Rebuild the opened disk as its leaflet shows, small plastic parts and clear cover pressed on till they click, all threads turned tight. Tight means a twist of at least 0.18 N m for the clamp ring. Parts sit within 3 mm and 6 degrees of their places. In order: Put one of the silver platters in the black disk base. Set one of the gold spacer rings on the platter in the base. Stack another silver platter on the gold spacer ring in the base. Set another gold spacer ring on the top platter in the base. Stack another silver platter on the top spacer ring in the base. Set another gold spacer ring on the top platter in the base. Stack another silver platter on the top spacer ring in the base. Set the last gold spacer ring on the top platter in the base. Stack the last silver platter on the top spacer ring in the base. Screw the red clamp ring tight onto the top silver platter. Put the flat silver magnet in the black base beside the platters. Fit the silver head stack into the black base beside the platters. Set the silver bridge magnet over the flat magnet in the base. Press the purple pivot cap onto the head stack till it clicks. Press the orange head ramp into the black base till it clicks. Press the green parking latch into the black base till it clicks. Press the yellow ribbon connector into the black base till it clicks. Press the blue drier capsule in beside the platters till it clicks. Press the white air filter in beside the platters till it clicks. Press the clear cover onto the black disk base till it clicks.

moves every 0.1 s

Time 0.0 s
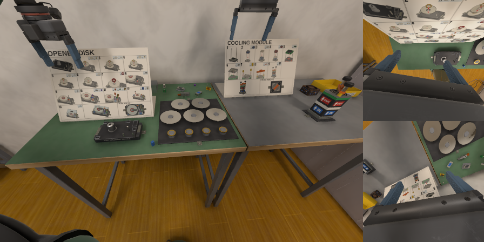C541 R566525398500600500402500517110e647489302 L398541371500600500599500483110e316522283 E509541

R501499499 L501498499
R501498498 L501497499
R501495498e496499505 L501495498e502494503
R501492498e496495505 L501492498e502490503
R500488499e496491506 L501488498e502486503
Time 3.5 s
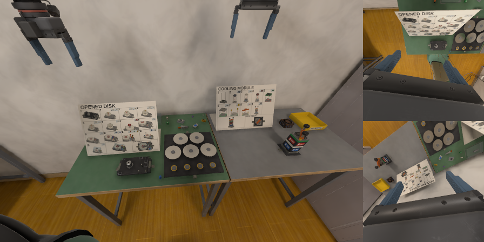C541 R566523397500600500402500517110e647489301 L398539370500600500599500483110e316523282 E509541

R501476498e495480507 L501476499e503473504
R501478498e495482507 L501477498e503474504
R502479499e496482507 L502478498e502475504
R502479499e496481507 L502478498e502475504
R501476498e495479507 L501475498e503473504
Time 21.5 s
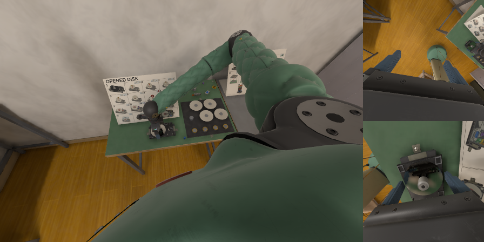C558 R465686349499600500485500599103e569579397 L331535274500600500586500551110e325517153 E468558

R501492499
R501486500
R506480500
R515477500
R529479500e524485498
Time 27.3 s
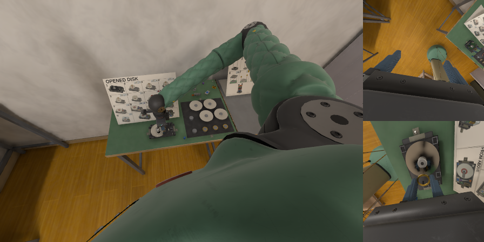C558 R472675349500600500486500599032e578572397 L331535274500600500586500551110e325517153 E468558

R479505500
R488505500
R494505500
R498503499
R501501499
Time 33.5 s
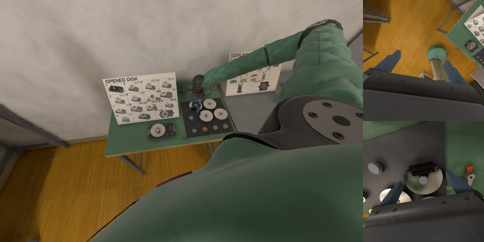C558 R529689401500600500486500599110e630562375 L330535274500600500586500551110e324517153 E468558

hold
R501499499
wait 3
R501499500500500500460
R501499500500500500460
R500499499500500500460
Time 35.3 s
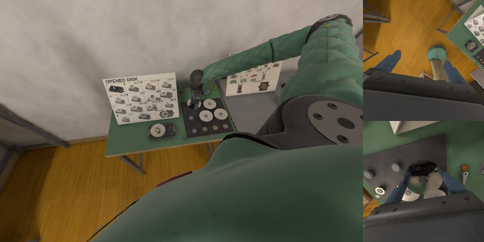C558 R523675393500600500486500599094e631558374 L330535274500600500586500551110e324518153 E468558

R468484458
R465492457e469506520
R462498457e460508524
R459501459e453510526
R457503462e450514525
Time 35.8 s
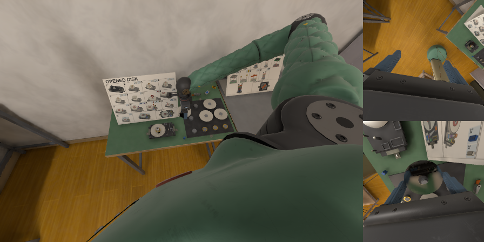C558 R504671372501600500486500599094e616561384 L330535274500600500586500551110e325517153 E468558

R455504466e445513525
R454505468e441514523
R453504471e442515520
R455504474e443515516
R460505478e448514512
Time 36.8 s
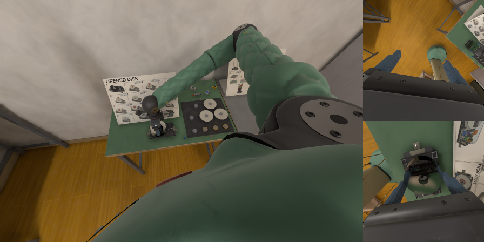C558 R466678349500600500486500599094e571574398 L331535274500600500586500551110e326517153 E468558

R499502498e493504500
Re496502500
hold
R501499500
hold
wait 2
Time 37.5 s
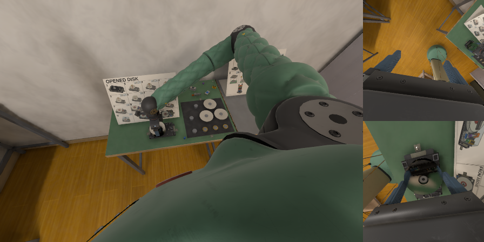C558 R465679349500600500486500599094e570575398 L331535274500600500586500551110e325517153 E468558

hold
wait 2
R502501499
R502504500
R502507500
R502508500
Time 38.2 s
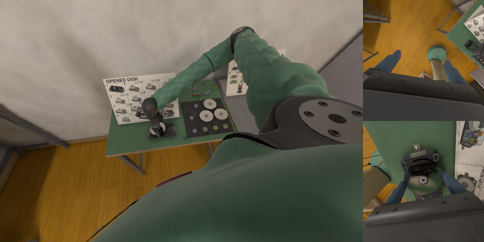C558 R465681349500600500486500599094e570576398 L331535274500600500586500551110e325517153 E468558

R501508499
R501508500
R501506500
R501505500
R501504500
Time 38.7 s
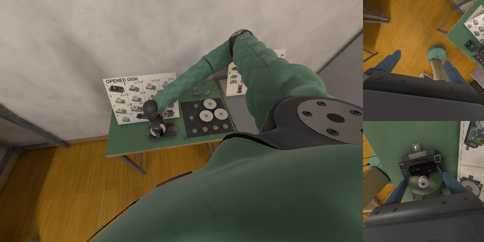C558 R465685349500600500486500599094e570578397 L331535274500600500586500551110e325517153 E468558

R501503500
hold
hold
hold
R501499500501501501510
R501499500501501501509
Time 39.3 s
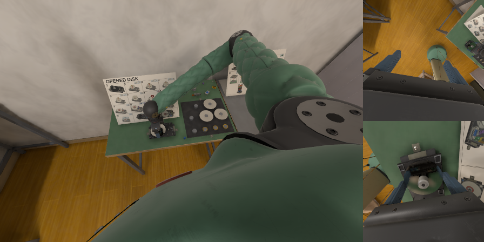C558 R465686349500600500487500599100e570579397 L331535274500600500586500551110e325517153 E468558

R501499500500500500500
hold
hold
R502497499e496498501
R502493499e496494502
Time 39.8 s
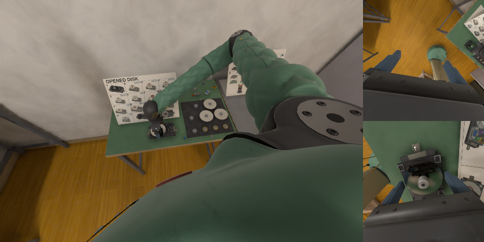C558 R465685349500600500487500599103e570579397 L331535274500600500586500551110e325517153 E468558

R502488499
R506483500
R513479500
R525479501
R538484501
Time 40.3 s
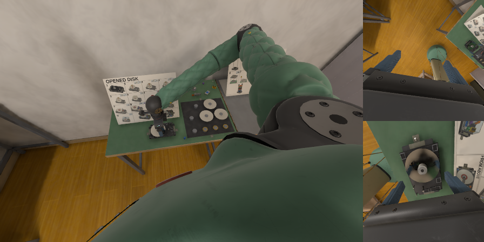C558 R472676349500600500486500599103e577573397 L331535274500600500586500551110e326517153 E468558

R547490502e544489492
R552495502e549489489
R556498502e553490485
R555500502e554491482
R554500502e554491479
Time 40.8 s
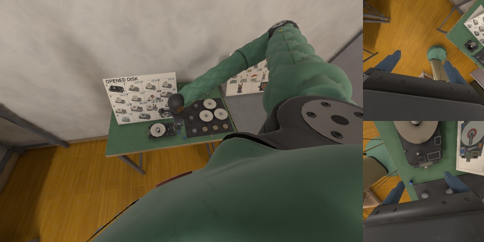C558 R499675350500600500486500599103e604568389 L330535274500600500586500551110e325518153 E468558

R554499502e554491475
R555500502e554489472
R555500502
R551500502
R548502502
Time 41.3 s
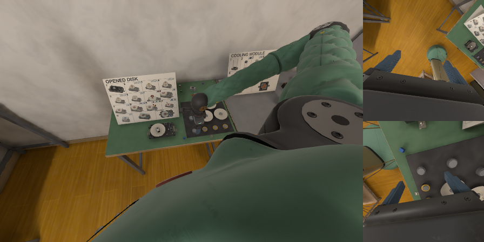C558 R526675351500600500486500599103e634562372 L330535274500600500586500551110e324518153 E468558

R542505501
R535510501
R525512501e517503483
R515513501
R509512500
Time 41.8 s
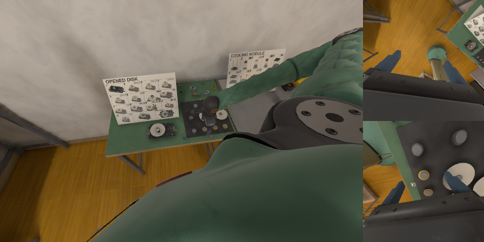C558 R539681352500600500486500599103e647562360 L330535275500600500586500551110e324517154 E468558

R504508500
R501504500
hold
hold
hold
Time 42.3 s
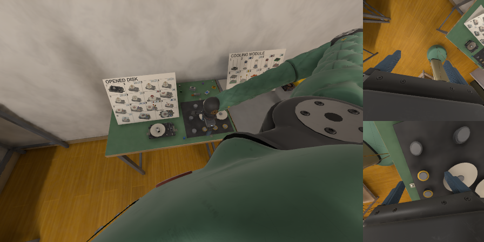C558 R540683352500600500486500599103e647563360 L330535274500600500586500551110e324517154 E468558

hold
R501502499500500500460
R501506499500500500460
R501508499500500500460
R501509499500500500467
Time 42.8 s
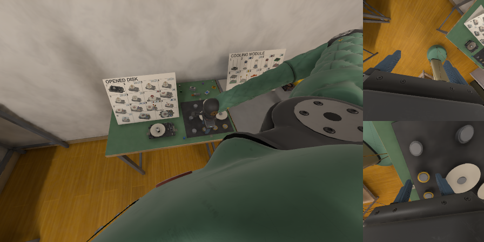C558 R540686352500600500486500599051e646564361 L330535275500600500586500551110e324517154 E468558

R501508500
R501507500
R501506499
R500505499
R500502499
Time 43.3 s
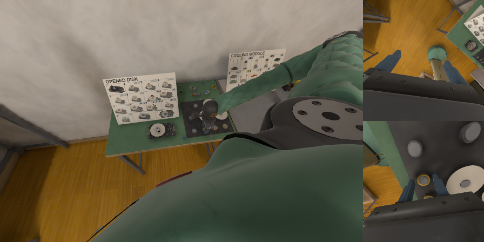C558 R540690352500600500487500599046e645565362 L330535274500600500586500551110e324517154 E468558

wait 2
R501499499500500500460
R501499499500500500460
R501499500500500501460
R501499500500500501460
R501499499501500500490
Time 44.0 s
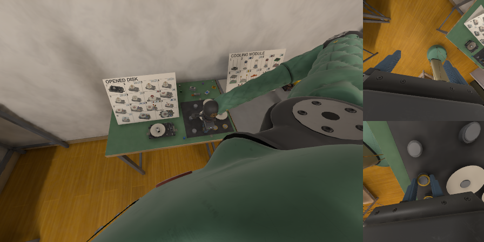C558 R540690352500600500487500599032e645565362 L330535274500600500586500551110e324517154 E468558

R500499499501500500490
R500498499500500500490
R501497500
R501493500
R501488499
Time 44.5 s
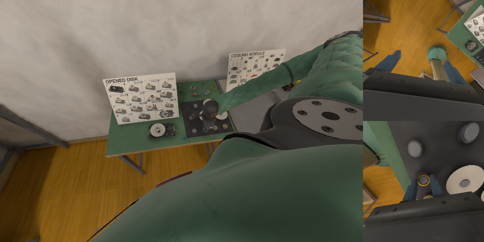C558 R540689352500600500487500599032e645565362 L330535274500600500586500551110e324517154 E468558

R497482499
R492476499
R482474498e487496512
R469476498
R457482498
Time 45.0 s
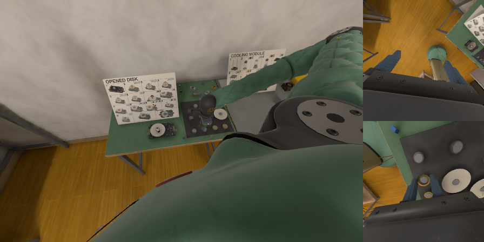C558 R532677352500600500487500599032e642563365 L330535275500600500586500551110e324517154 E468558

R451491497
R447496497
R447499496e440513538
R447499496e438511535
R448498496e439511530
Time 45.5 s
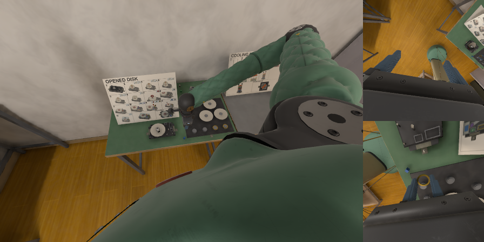C558 R505675351500600500487500599032e616569383 L330535274500600500586500551110e325517153 E468558

R448498496e440512525
R449499497e441512521
R450499497e443511518
R454499498e448509514
R460500498e453506511
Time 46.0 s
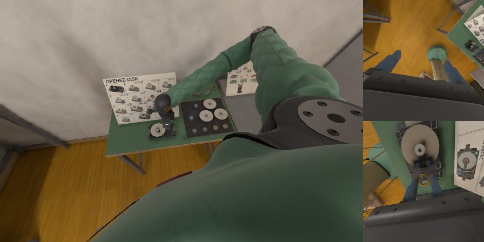C558 R478675349500600500487500599032e587574394 L330535274500600500586500551110e325517153 E468558

R467502498
R474503498
R481505499
R489505499
R495505499
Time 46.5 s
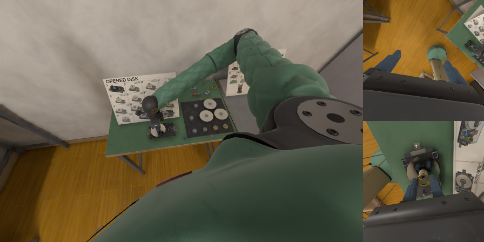C558 R466677349500600500487500599032e574578397 L331535274500600500586500551110e325517153 E468558

R499503499
hold
R501499500
hold
hold
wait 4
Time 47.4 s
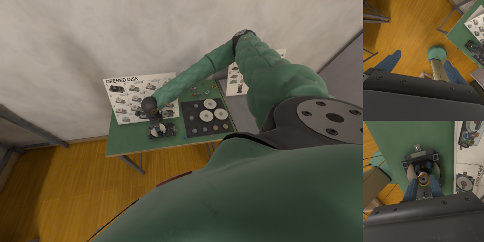C558 R465678349500600500487500599032e573578397 L331535274500600500586500551110e325517153 E468558

R502501500
R501504499
R501506499
R501507500
R502507500
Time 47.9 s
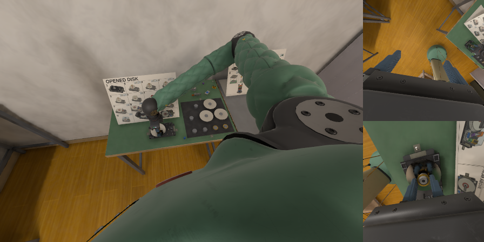C558 R465681349500600500487500599032e572580396 L331535274500600500586500551110e325517153 E468558

R501507500
R501506499
R501505499
R501504499
R501502500
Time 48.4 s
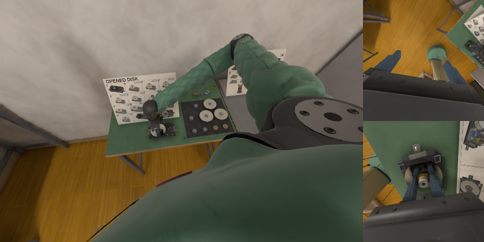C558 R465685349500600500487500599032e572582396 L331535274500600500586500551110e325517153 E468558

R501501500
hold
hold
R501499499500500500540
R501499499500500500540
R501499500500500500540
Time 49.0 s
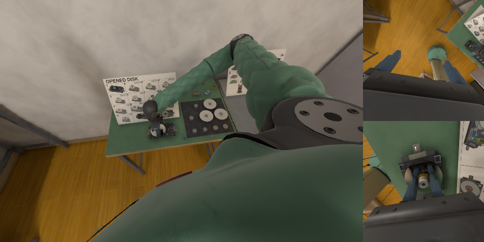C558 R465685349500600500487500599038e572582396 L331535274500600500586500551110e325517153 E468558

R501499500500500500540
R502499500500500500540
R502499499500500500532
hold
hold
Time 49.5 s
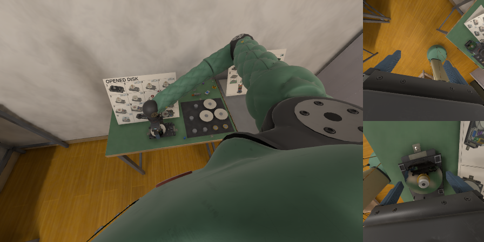C558 R465685349500600500487500599110e572582396 L331535274500600500586500551110e325517153 E468558

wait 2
R501498500
R501497500
R501493500
R502488499
R507483501e504489502
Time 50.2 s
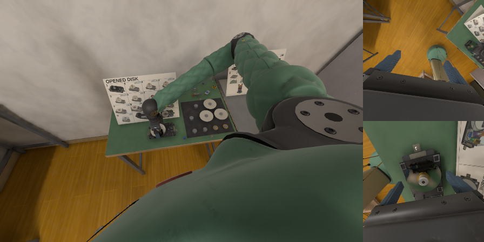C558 R465682349500600500487500599110e572581396 L331535274500600500586500551110e325517153 E468558

R515480504e513486501
R527481510e529483499
R540487514e543484495
R550492518e552485490
R552496518e553486487
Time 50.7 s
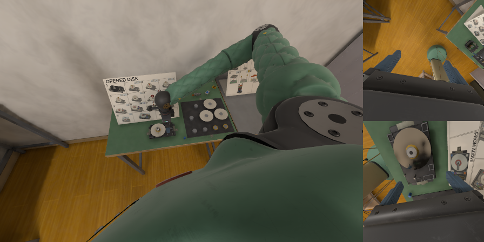C558 R483675356500600500487500599110e591573393 L331535274500600500586500551110e325517153 E468558

R552498519e553486484
R552500519500500500500e553489480
R552500519e553487478
R554500519e551487475
R554499519e550488472
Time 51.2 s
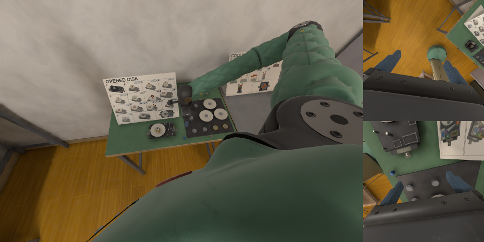C558 R510675365500600500486500599110e620565381 L330535274500600500586500551110e325518153 E468558

R554499519e549488470
R554500519e545488469
R552501519
R549505518
R543510516
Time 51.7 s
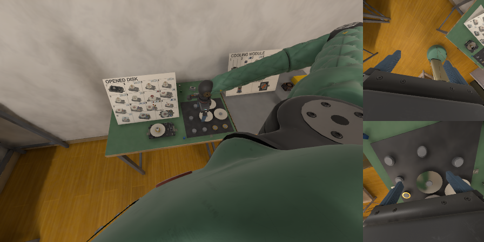C558 R536676375500600500487500599110e644560364 L330535274500600500586500551110e324517154 E468558

R535517513
R523522508
R514523505
R506520501
R502514500
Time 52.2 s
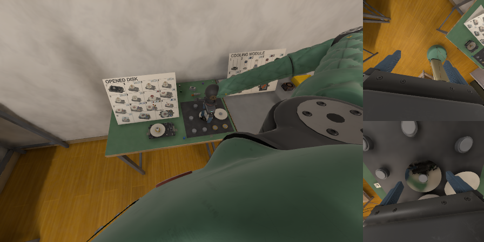C558 R545688378500600500487500599110e648561359 L330535275500600500586500551110e324517154 E468558

R501509499
R501504499
hold
R500499499
hold
hold
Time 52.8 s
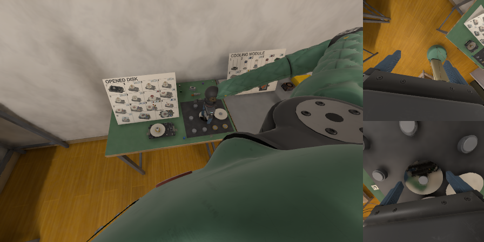C558 R545690378500600500487500599110e647562360 L330535274500600500586500551110e324517154 E468558

hold
hold
R500499499500500500460
R501499499500500500460
R501499499500500500460
R501498499500500500490
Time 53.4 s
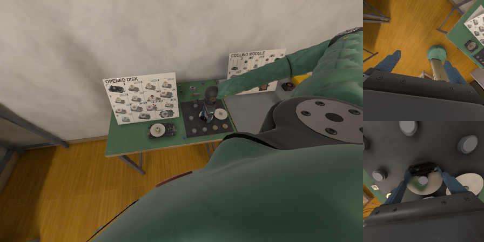C558 R545690378500600500487500599094e647562360 L330535274500600500586500551110e324517154 E468558

R500498499500500500490
R500497500500500500490
R500495500e496498504
R501489499e499496501
R499483498e502495499
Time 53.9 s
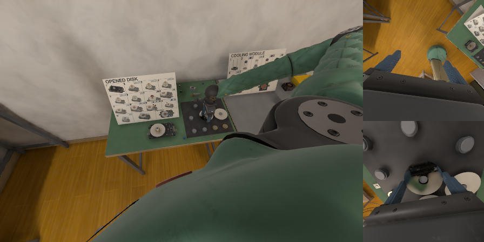C558 R545687378500600500487500599094e647561360 L330535274500600500586500551110e324517153 E468558

R492476496e501496500
R483472492e494497506
R470474487e482500517
R458481484e472504527
R451489481e459508535
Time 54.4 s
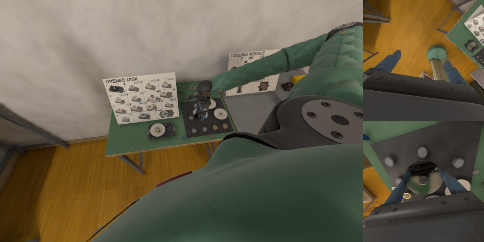C558 R530675373500600500487500599094e643560365 L330535275500600500586500551110e324517154 E468558

R447495480e453511538
R447498479e447514537
R447498478e445514535
R447498478e443513533
R448499479e442513530
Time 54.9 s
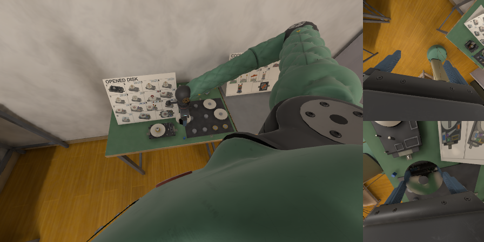C558 R502675363500600500487500599094e617566383 L330535274500600500586500551110e325518153 E468558

R447499479e438515527
R448499479e438513524
R450499481
R454500482
R460501484
